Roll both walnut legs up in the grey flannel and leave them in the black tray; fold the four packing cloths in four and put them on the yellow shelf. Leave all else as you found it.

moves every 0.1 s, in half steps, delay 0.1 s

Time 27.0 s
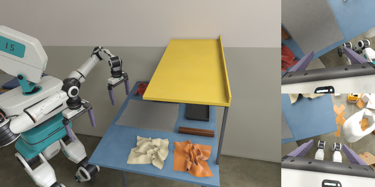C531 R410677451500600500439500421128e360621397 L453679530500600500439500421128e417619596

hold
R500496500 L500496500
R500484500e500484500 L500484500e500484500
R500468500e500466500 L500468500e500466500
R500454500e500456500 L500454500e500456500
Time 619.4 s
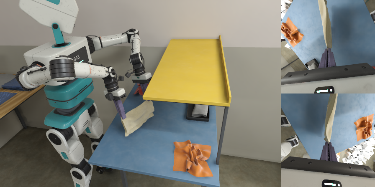C531 R463671471520596482573473437003e423571422 L499671512521596482428527563002e479594597

hold
hold
hold
hold
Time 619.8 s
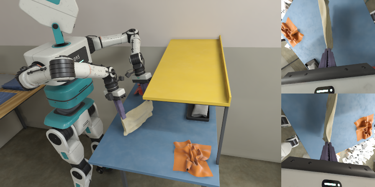C531 R463671471520596482573473437003e423571422 L499672512521596483428527563002e479594597

hold
hold
hold
hold
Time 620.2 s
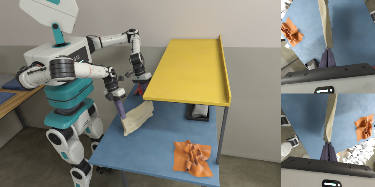C531 R463671471520596482573473437003e423571422 L499672512521596483428527563002e479594597

R500500500499500498500
hold
hold
hold
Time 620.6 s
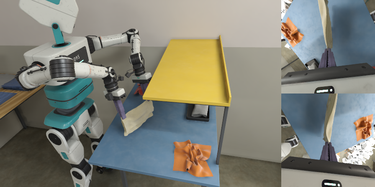C531 R463671471521596482572472437003e423571422 L499672512521596483428527563002e479594597

hold
hold
hold
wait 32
R501500496499504498500 L507500485497504499500
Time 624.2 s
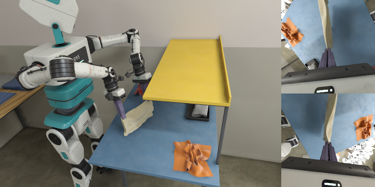C531 R463671471521596482572473437003e423571422 L499672512521596483428527563002e479594597

R501500491497510497500 L517502469497510497500
R500502487494514496500 L525502455494514496500
R501502485492518494500 L530502447492518494500
R500504483491520493500 L530504447491520493500
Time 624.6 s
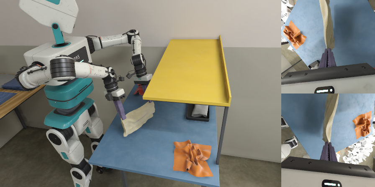C531 R463671469521596479569470434003e423571423 L501672507521596480431529566002e480595594

R499506485491520493500 L526506448491520493500e506506475
R498508488491522493500 L523506456488522491500
R499510490491522493500 L520508466488522491500
R500512494491518493500 L511512477491520493500
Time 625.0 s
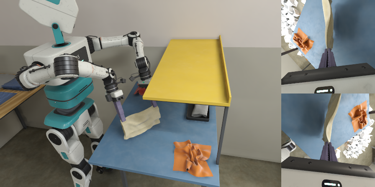C531 R463673466522592469555462426003e426571427 L508673495522593469445537575002e481596588

R499514496491516493500 L504514488492516494500
R498520501494510496500 L501520497492508496500
R498526505497502497500 L499528503495502498500
R496532506497500497500 L496532506497500497500
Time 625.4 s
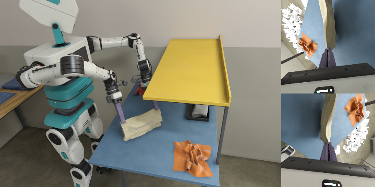C531 R463676465522589461544455422003e429574432 L509676492522590461455544578002e481600590

R494534508497500499500e515518524 L493534511497500497500
R493534515 L491534516
R488534521 L488534521
R482536527 L484536527
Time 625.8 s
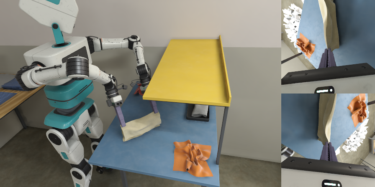C531 R462682466524588459544453423003e432578437 L508683493523588459456547577002e480604593

R480536534 L481536532
R481534536 L481534536
R480534534 L479534537
R480534534e511540526 L480534534
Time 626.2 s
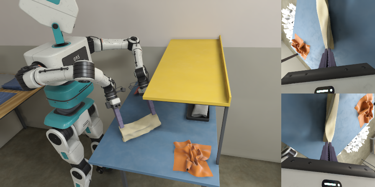C531 R458691474523588459544453423003e435584443 L504691501523588459456547577002e478607598

R480532534e508552518 L481534532
R482532534e507560513 L481532532
R481532532e502562512 L480530533
R483528531e500560511 L481528532
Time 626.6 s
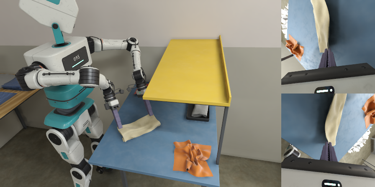C531 R453698481523588459544453423003e437595448 L500699508523588459456547577002e475610604

R485524529e497556510 L483526529
R486520526e496546512 L486520526
R486516522499500498500e496536512 L487516524
R489512517e496530508 L490512518
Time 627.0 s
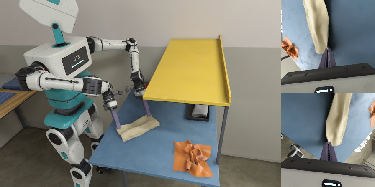C531 R450704488523588459544453423003e437607450 L496704514523588459456547577002e472612609

R492508513e496524506 L492508513
R495504510e498514505 L494506508
R496502508 L498504505
L499502504
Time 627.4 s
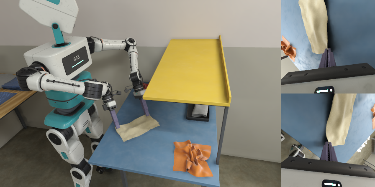C531 R448706490524588459543453423003e436612452 L495706517523588459456547577002e470613612

hold
hold
hold
R499500498501500502520 L499498498500500500520
R499498498 L499494498
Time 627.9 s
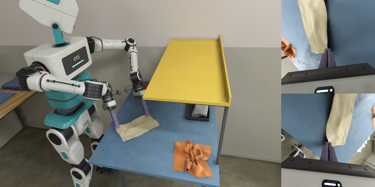C531 R448706491524588459543453423003e436612452 L495706518523588459456547577002e470613612

R500492500505500502500 L499486498505502502500
R499484503508500506500 L501480502508502506500
R499474503511502507500 L499474503511500507500
R499468503513500508522 L497470503513500508522e516468484
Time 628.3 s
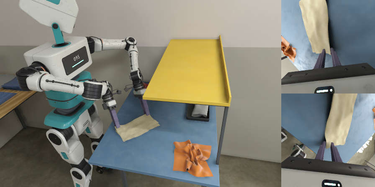C531 R447704491522590462545456422023e436611449 L495704518521590462456543578022e471611611

R499470503513496508500 L498470501512498509500
R501474502511492507500 L498472501512492509500
R507476495511486507500 L496476501510486509500
R515478488511478507500 L494480500506480511500
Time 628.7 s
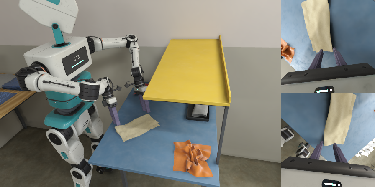C531 R447698492518594470548466419045e435607441 L494698518517594469452535581044e474605607

R522480479510474505500 L491482499506476511500
R527482476510474505500 L489482498506476511500
R534482471511476507500 L487482494506476511500
R536484468511476507500 L485484495507476513500
